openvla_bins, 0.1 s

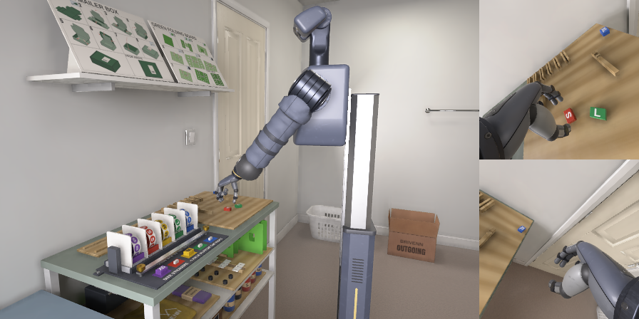R 99 10 1822, 1 99 16, -79 -9 61, 35, tips 15 21 124, 23 71 125, 6 72 125, -10 40 66, -21 39 60. L -57 192 1521, -1 99 16, 92 7 -39, 50, tips 15 -14 124, 24 -79 126, 6 -80 126, -10 -40 66, -22 -39 59. Base. Camera 492, 0 -99 -16

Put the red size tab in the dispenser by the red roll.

128 128 128 128 128 128 94 128 128 128 128 128 128 128 128 128 128 128 128 128 128 128 128 129 128 128 128 128 134 128 128 128 128 128 128 128 128 128 128 128 128 128 128 128 128 128 128
